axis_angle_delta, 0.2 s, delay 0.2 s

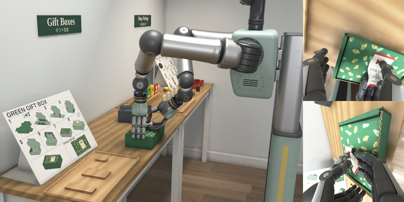R 510 29 876, 71 2 -70, -70 -2 -71, 12, tips 0 -14 144, 23 10 146, 0 16 147, -23 10 145. L 542 103 856, 2 -2 -100, 29 -96 3, 126, tips 0 76 144, 23 -72 147, 0 -72 146, -23 -72 147. Base. Camera -15 1545 1408, 32 -91 -25, -94 -33 2

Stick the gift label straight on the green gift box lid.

right position: -0.1 0.0 0.1; rotation: -0.15 0.95 0.27 0.2; gripper: 1.7; thumb: 0.0 -0.2 0.0; index: 0.0 0.4 0.1; middle: 0.0 0.3 -0.1; ring: 0.0 0.4 0.1
left position: -0.1 0.1 -0.8; rotation: 0.91 0.39 0.10 3.0; gripper: 11.4; thumb: 0.0 -0.7 0.3; index: 0.0 0.0 0.0; middle: 0.0 0.0 0.0; ring: 0.0 0.1 0.0
base: 0.0 0.0 0.0
